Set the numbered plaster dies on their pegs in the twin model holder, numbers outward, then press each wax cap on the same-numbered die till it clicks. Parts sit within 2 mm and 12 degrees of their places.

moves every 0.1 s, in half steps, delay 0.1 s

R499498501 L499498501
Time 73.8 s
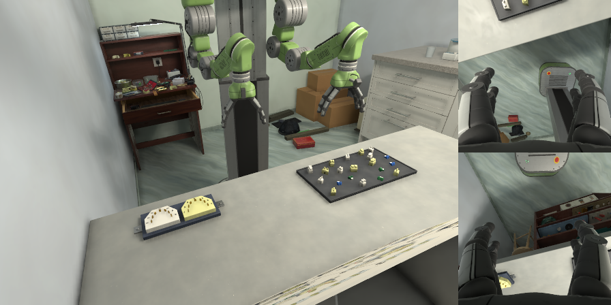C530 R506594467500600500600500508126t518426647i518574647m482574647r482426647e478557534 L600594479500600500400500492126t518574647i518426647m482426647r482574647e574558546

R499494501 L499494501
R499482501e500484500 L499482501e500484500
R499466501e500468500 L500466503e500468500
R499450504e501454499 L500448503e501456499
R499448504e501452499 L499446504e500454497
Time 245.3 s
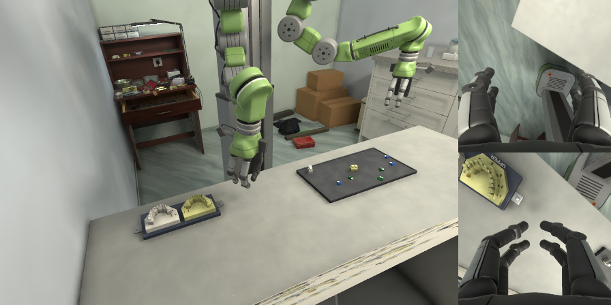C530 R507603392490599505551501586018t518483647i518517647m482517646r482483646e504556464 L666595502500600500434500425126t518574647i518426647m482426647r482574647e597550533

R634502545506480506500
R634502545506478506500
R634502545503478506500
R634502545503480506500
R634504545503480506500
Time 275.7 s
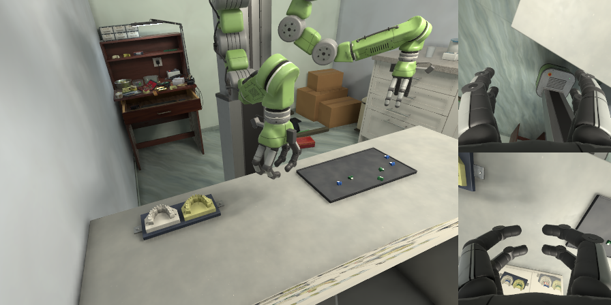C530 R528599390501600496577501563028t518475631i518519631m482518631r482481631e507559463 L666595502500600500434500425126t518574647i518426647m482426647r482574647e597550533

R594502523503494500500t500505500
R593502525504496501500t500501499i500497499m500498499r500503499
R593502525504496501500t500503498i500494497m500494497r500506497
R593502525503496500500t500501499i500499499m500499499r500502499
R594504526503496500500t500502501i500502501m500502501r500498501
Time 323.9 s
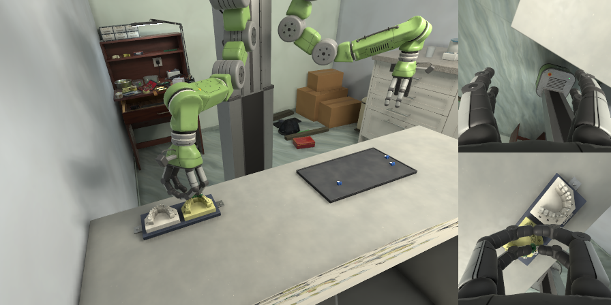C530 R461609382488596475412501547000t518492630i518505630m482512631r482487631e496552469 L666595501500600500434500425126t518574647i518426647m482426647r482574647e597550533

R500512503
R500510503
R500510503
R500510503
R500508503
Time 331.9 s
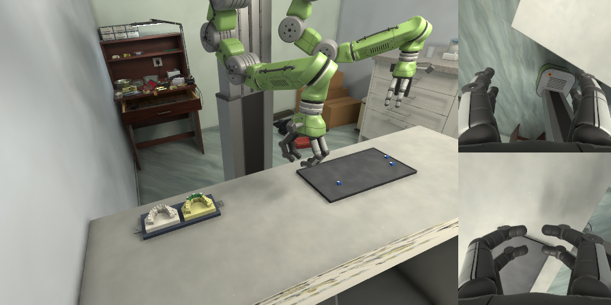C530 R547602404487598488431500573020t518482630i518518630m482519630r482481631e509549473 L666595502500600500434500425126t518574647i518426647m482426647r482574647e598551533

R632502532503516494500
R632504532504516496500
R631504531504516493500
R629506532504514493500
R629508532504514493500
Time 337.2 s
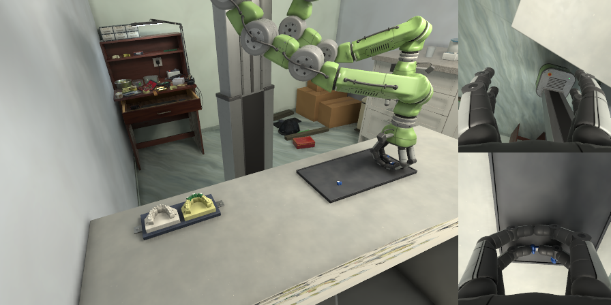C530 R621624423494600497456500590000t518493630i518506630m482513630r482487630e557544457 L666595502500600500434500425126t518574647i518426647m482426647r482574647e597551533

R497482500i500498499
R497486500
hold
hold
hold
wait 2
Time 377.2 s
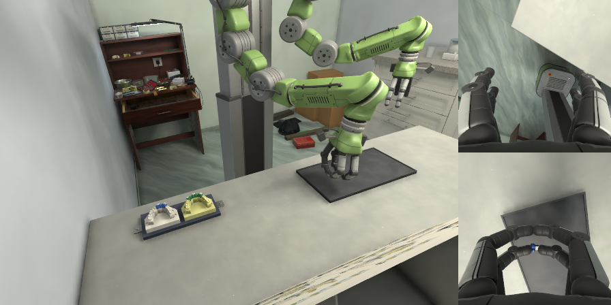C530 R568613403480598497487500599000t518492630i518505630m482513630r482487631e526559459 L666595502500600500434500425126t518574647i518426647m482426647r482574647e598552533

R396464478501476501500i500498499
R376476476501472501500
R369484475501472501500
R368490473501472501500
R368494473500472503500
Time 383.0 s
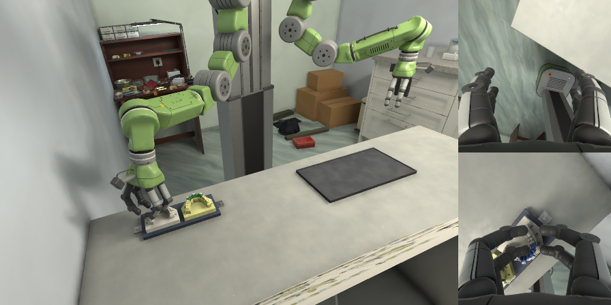C530 R438614373489598482411499545017t518483630i518516630m482517630r482483631e483555451 L665595501500600500434500425126t518574647i518426647m482426647r482574647e598552533

hold
R501496501
R501490501
R500486500499500499500
R499484501499502499500
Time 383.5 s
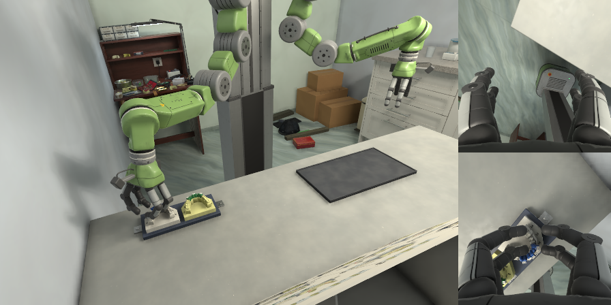C530 R438614373489598482411499545020t518482630i518518631m482518630r482482631e483555451 L665595501500600500434500425126t518574647i518426647m482426647r482574647e598552533

R499486501499502499500
hold
hold
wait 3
Rt500506500i500495500m500495500r500505500
hold
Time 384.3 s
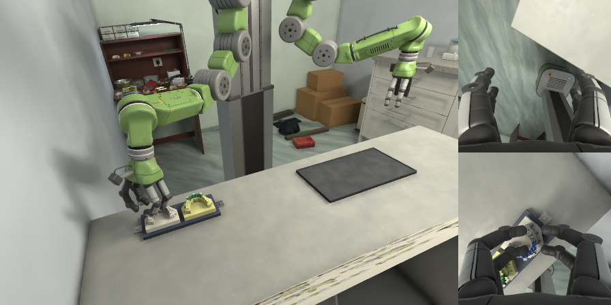C530 R438612373490598481411500546020t518482630i518518631m482518630r482482631e483554451 L665595501500600500434500425126t518574647i518426647m482426647r482574647e598552533

Rt500506500i500495500m500495500r500505500
Rt500503500i500495500m500495500r500505500
Rt500502500i500495500m500495500r500505500
Rt500503500i500495500m500495500r500505500
Rt500503500i500495500m500495500r500505500
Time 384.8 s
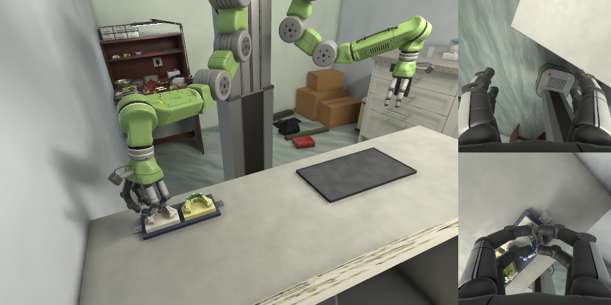C530 R438612373490598481411500546006t518489630i518511631m482511631r482489631e483554451 L665595501500600500434500425126t518574647i518426647m482426647r482574647e598552533

Rt500504500i500495500m500495500r500505500
Rt500504500
Rt500504500
R500508500t500501499i500495497m500495497r500505497
R500528500t500501498
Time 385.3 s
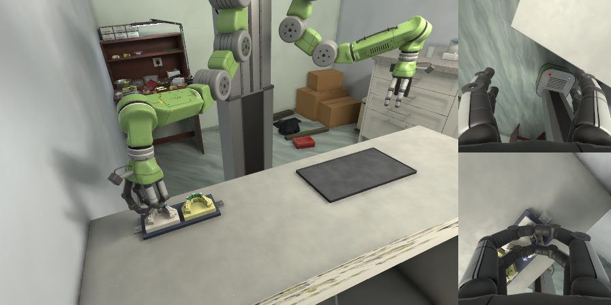C530 R438612372490598481411500546000t518494631i518507632m482506632r482493632e483554451 L665595501500600500434500425126t518574647i518426647m482426647r482574647e598552533

R500536500t500501498i500494497m500495497r500506497
R500538503r500504499
R500538503501500499500r500504501
Rm500494500
hold
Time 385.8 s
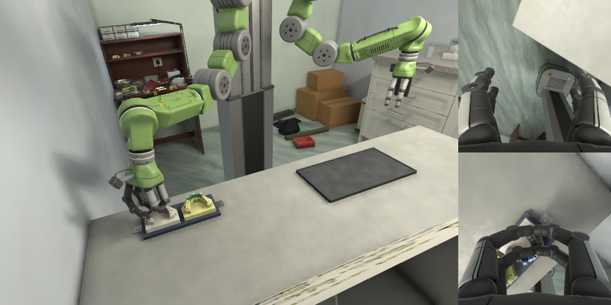C530 R438614372490598481411500546000t518493630i518505631m482507628r482495627e482554450 L666596502500600500434500425126t518574647i518426647m482426647r482574647e598552533

hold
R500518506i500497498
R502502507
R502488507m500495500
R503480506
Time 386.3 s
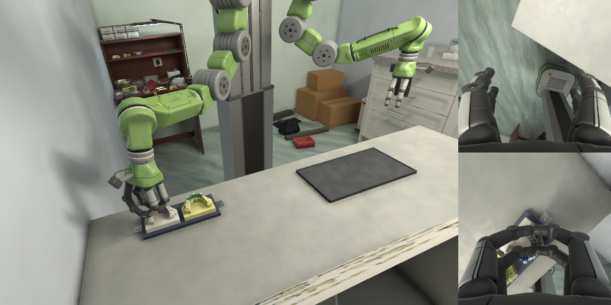C530 R438613372491598482411500546000t518493630i518505631m482507631r482495629e482554450 L666595502500600500434500425126t518574647i518426647m482426647r482574647e598552533

R502480504t500501499r500503499
hold
Ri500497498r500503498
R500498503m500496497
hold
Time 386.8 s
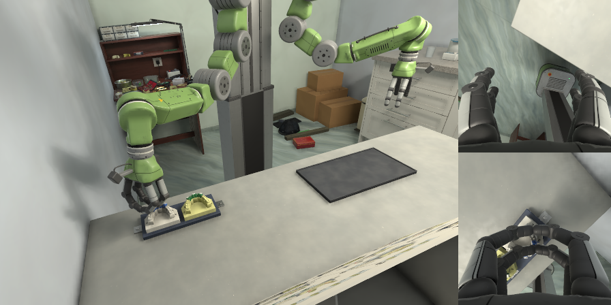C530 R438610373490598482411500546000t518492630i518505631m482507631r482495631e483554451 L665595502500600500434500425126t518574647i518426647m482426647r482574647e598552533

hold
R502496504500512500500
R503494508500528500500i500498498r500502498
R507494513500548500500m500497498
R510496515500562500500
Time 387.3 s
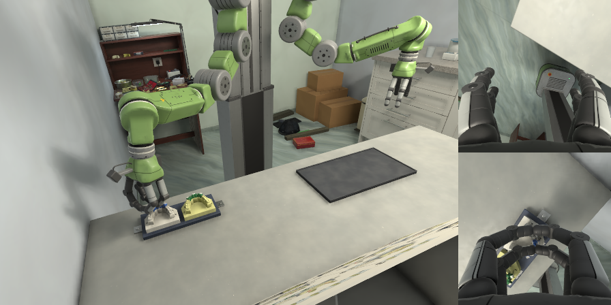C530 R438610373488598483418500557000t518492630i518505631m482507631r482494630e483554451 L665595501500600500434500425126t518574647i518426647m482426647r482574647e598552533

R509496517500570500500
R509498517500574500500
R509500517500578500500
R510500515500578500500
R510498515500578500500r500502499
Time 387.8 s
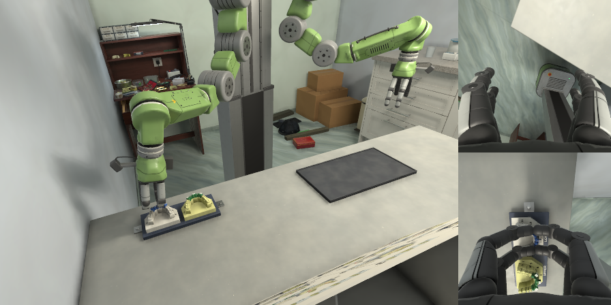C530 R441610377480598493469500595000t518492630i518505630m482507631r482494630e486555451 L665595501500600500434500425126t518574647i518426647m482426647r482574647e598552533

R507500515501576501500
R506500514501566501500
R506502511500556500500
R504502510500540500500
R503504508500526500500m500498498
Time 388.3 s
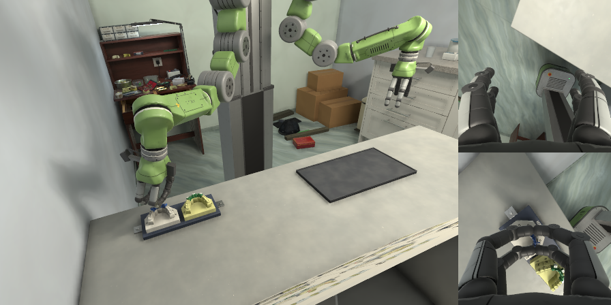C530 R443610381480598506528500596000t518492630i518505630m482507631r482494630e486555448 L665595501500600500434500425126t518574647i518426647m482426647r482574647e598552533

R502500504500514500500
hold
R499498501
Rt500501499
hold
hold
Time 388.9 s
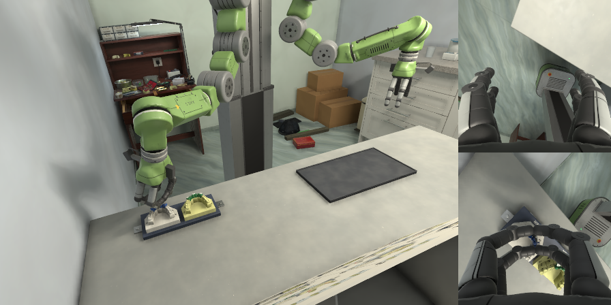C530 R443611381480598508536500593000t518492630i518505630m482507630r482494630e486555447 L665595501500600500434500425126t518574647i518426647m482426647r482574647e598552533

R499524504
R497548506
R497546506
R499544507501500499500
R497544506
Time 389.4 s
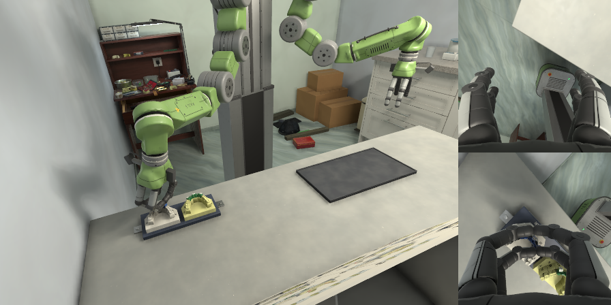C530 R442614381480598506536502593000t518492630i518505630m482509627r482494625e485556447 L666596502500600500434500425126t518574647i518426647m482426647r482574647e598552533

hold
Rm500495503
hold
R499534507r500502505
R503518506
R504498504
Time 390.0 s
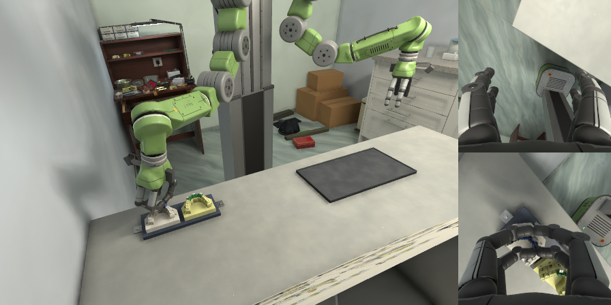C530 R442614381482598505536502593000t518492630i518505630m482509626r482495624e485556447 L666596502500600500434500425126t518574647i518426647m482426647r482574647e598552533

R504486504m500494502
R503478503r500503502
R501480501
R502486504m500496498r500503499
hold
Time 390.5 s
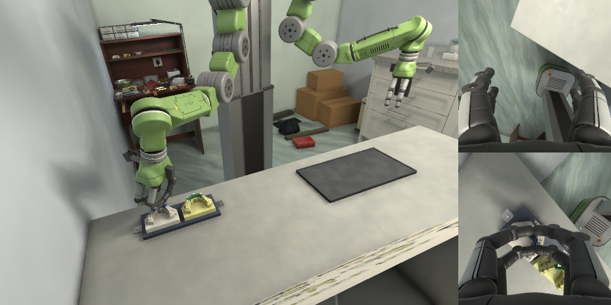C530 R443611381481598507536500593000t518492630i518505630m482507631r482494630e486555447 L665595501500600500434501425126t518574647i518426647m482426647r482574647e598552533

hold
hold
Rm500497498
hold
hold
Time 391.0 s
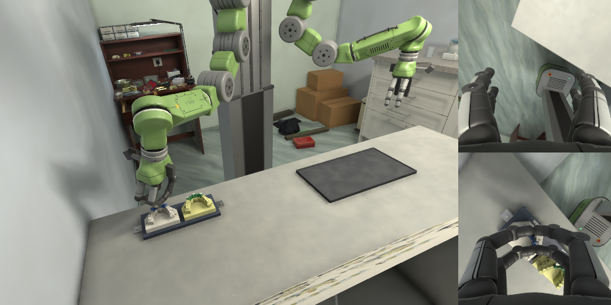C530 R443610381481598508536500593000t518492630i518505630m482507631r482494630e486555447 L665595501500600500434500425126t518574647i518426647m482426647r482574647e598552533

Rr500502499
Rt500498500i500502499m500501498r500498499
Rt500492501i500510500m500509499r500490500
Rt500488502i500514501m500513500r500485501
Rt500490501i500513501m500512501
Rt500495500i500507501m500507501r500493501
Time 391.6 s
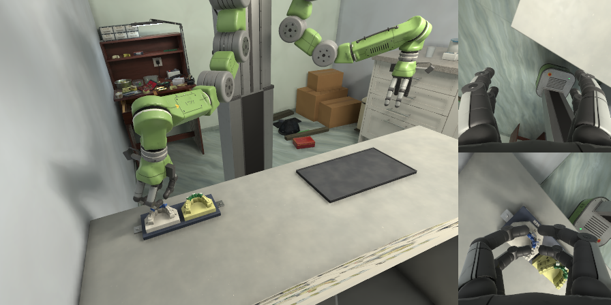C530 R443610382481598508536500593016t518483631i518515631m482516630r482484630e486555447 L665595501500600500434500425126t518574647i518426647m482426647r482574647e598552533

Ri500503500r500498500
Rt500501500
R500500503t500501500m500499500
R500506503r500501500
R497512503i500499500
R497514503m500499500
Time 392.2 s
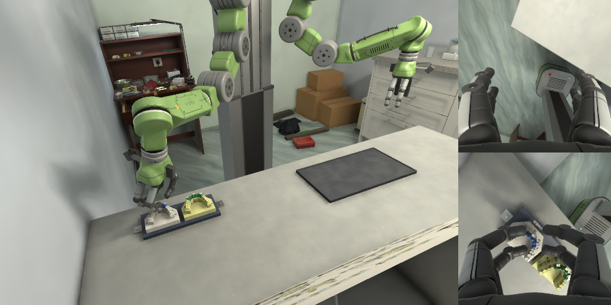C530 R443611382481598508536500593022t518481631i518520631m482519631r482480631e486555447 L665595501500600500434500425126t518574647i518426647m482426647r482574647e598552533

R499512504
R500510503
R500508503
hold
R500502503
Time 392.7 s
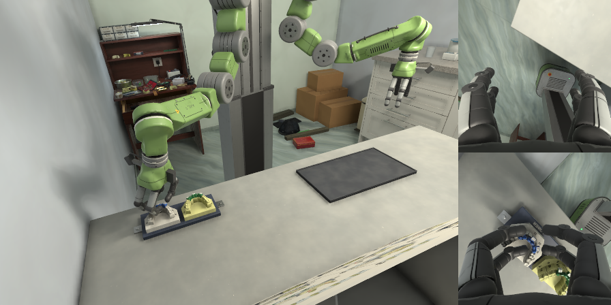C530 R443614382481598508536500593021t518481631i518519631m482519631r482481631e486556448 L665595501500600500434500425126t518574647i518426647m482426647r482574647e598552533

hold
hold
Rt500503500i500497500m500497500r500503500
Rt500505500i500495500m500495500r500505500
Ri500495500m500495500r500505500
Rt500504500i500495500m500495500r500505500
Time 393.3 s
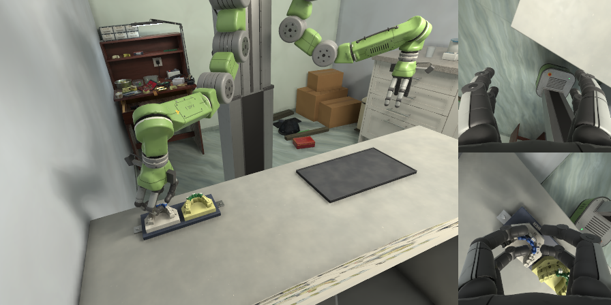C530 R443615382481598508536500593017t518483631i518517631m482516631r482483631e486556448 L665595501500600500434500425126t518574647i518426647m482426647r482574647e598552533

Rt500503500i500495500m500495500r500505500
Rt500503500i500495500m500500499r500505500
Rt500503500i500495500m500501500r500500499
Rt500504500i500495500
Rt500504500i500495500
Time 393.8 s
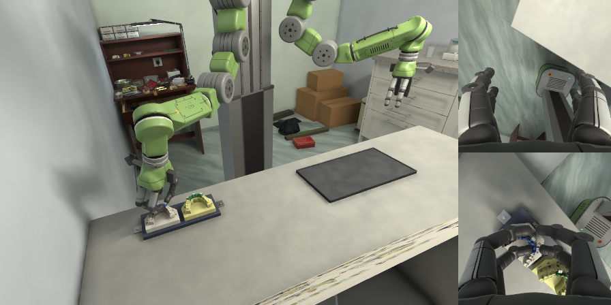C530 R443615382481598508536500593003t518489631i518509631m482515631r482488631e486556448 L665595501500600500434500425126t518574647i518426647m482426647r482574647e598552533

Rt500504500
Rt500504500
Rt500500499i500498499m500498499r500501500
Rt500500498i500496497m500496498r500503499
R501496501t500500498
Rt500502499i500496498m500496499r500504499
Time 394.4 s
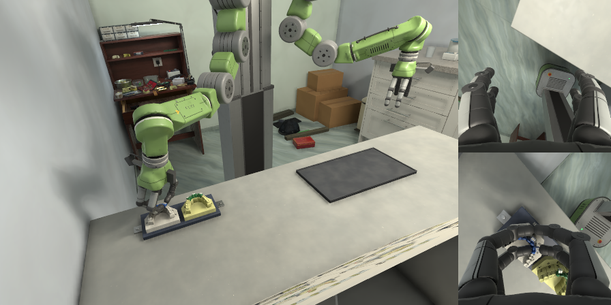C530 R443615382481598508536500593000t518492631i518506631m482514631r482487630e486556448 L665595501500600500434500425126t518574647i518426647m482426647r482574647e598552533

R500494503
hold
R500496503t500502499m500496498
hold
hold
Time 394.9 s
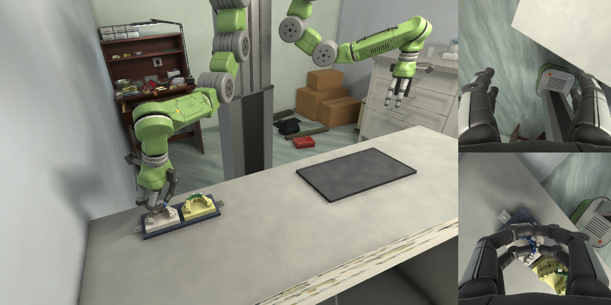C530 R443614382481598508536500593000t518492631i518505631m482513631r482487631e486556448 L665595501500600500434500425126t518574647i518426647m482426647r482574647e598552533

hold
R500500503
R500502503
R500504503
hold
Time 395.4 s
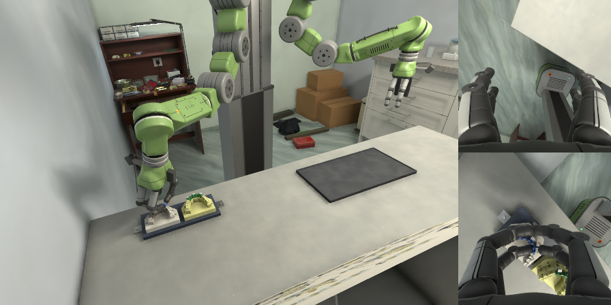C530 R443615382481598508536500593000t518492631i518505631m482513631r482487631e486556448 L665595501500600500434500425126t518574647i518426647m482426647r482574647e598552533

hold
R499500501
hold
Ri500497498
Rt500501499
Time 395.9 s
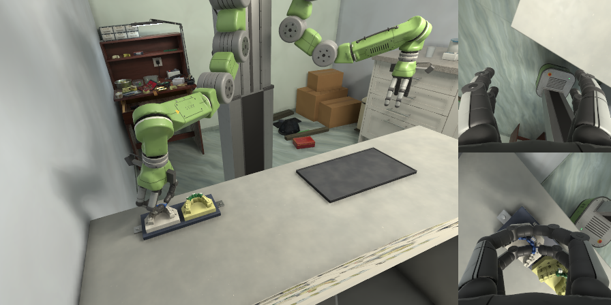C530 R443615382481598508536500593000t518492630i518505630m482513630r482487631e486556448 L666595501500600500434500425126t518574647i518426647m482426647r482574647e598552533

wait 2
Rt500500499i500499499m500497499r500503499
Rt500496500i500505500m500500499r500500499
Rt500492501i500511500m500503500r500496500
Rt500491500i500513500m500504500r500495500
Rt500494500m500504500r500495500
Rt500498500i500505500r500497500
Rr500499500
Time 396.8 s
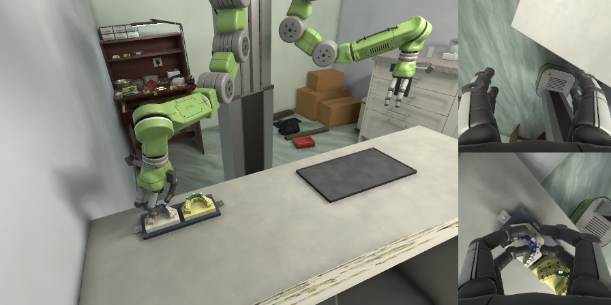C530 R443615382481598508536500593017t518483631i518516630m482516630r482483631e486556448 L665595501500600500434500425126t518574647i518426647m482426647r482574647e598552533

hold
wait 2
R500490503
R500482503
R501476501
R501476501
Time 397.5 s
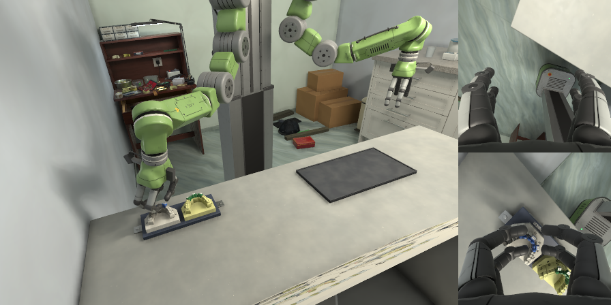C530 R443613382481598507536500593019t518483631i518518630m482518630r482482631e486556448 L665595501500600500434500425126t518574647i518426647m482426647r482574647e598552533

R500480503
hold
hold
hold
R500490500t500494500i500505500m500505500r500495500
R500478500t500489500i500511500m500511500r500489500
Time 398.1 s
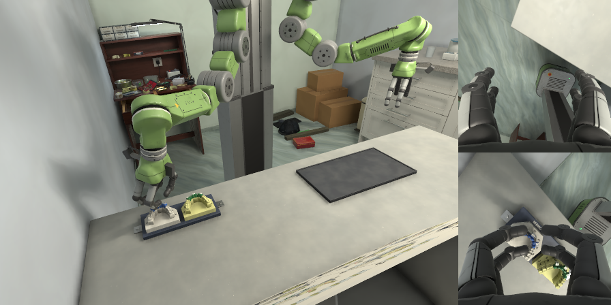C530 R443610382481598508536500593019t518483631i518518630m482518630r482482631e486555448 L665595501500600500434500425126t518574647i518426647m482426647r482574647e598552533

R500462503t500485502i500516503m500516503r500484503
R499448504t500485507i500517510m500517510r500483510
R500432503t500484514i500512513m500512513r500488513
R500422503i500508510m500508510r500491510
R501422501i500505506m500505506r500495506
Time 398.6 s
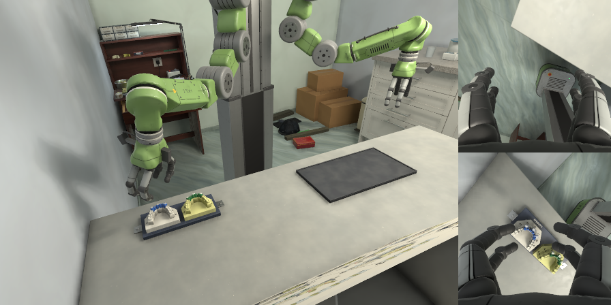C530 R443597382481598507536500593063t518460642i518539641m482539641r482461642e485551447 L665595501500600500434500425126t518574647i518426647m482426647r482574647e598552533

R500428503t500497503
R500440503t500500501m500502501r500498501
R499452501t500501499
R499468501t500501499
R499480501
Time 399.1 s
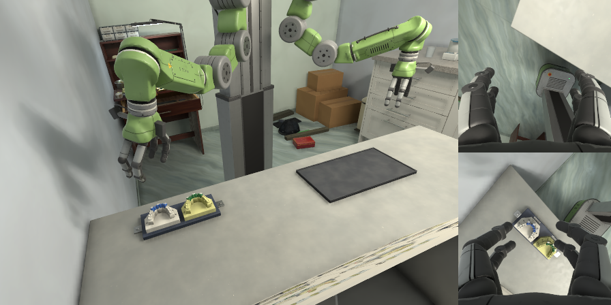C530 R443582382481598507536500593069t518457646i518543645m482543645r482457645e484543445 L665595501500600500434500425126t518574647i518426647m482426647r482574647e598552533

R500490503
hold
hold
hold
hold
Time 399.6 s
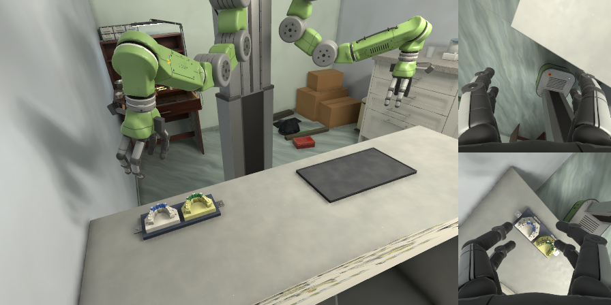C530 R443580382481598508536500593069t518457645i518543645m482543645r482457645e484541444 L665595501500600500434500425126t518574647i518426647m482426647r482574647e598552533

hold
hold
hold
hold
hold
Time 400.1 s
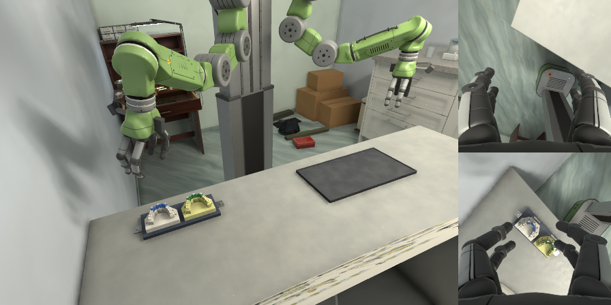C530 R443580382481598508536500593069t518457645i518543645m482543645r482457645e484541444 L665595501500600500434500425126t518574647i518426647m482426647r482574647e598552533

done
